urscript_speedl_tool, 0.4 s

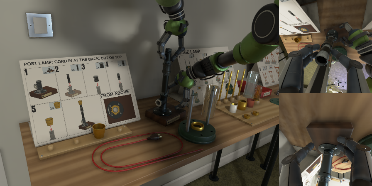R 170 389 899, -41 91 -10, 67 23 -70, 60, tips 0 -39 145, 12 38 146, -12 38 147. L 125 170 853, -20 98 -8, 91 21 36, 29, tips 0 23 146, 12 -22 147, -12 -23 147. Base. Camera 451, 2 36 93, 100 -5 0

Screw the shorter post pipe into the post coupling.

speedl(in_tool([0.000, 0.000, 0.000, 0.00, 0.00, 0.00]), a=5) # right
rq_move(113) # right
set_thumb([0.000, 0.000, 0.000]) # right
set_index([0.000, 0.000, 0.000]) # right
set_middle([0.000, 0.000, 0.000]) # right
speedl(in_tool([-0.001, -0.001, -0.002, 0.00, 0.01, 0.06]), a=5) # left
rq_move(244) # left
set_thumb([0.000, -0.018, -0.006]) # left
set_index([0.000, 0.015, -0.004]) # left
set_middle([0.000, 0.015, -0.004]) # left
set_base([0.000, 0.000, 0.000])
